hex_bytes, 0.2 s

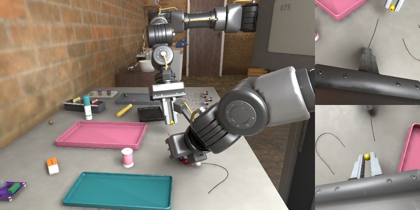R 37 277 649, 12 91 -40, -96 0 -28, 15. L 48 311 514, -28 66 70, 93 0 37, 0. Base. Camera 331, -1 33 95, 100 2 0

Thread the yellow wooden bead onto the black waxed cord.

7E88B38758148CF7F9E8B7FB7F67FB800800800FEF800800800
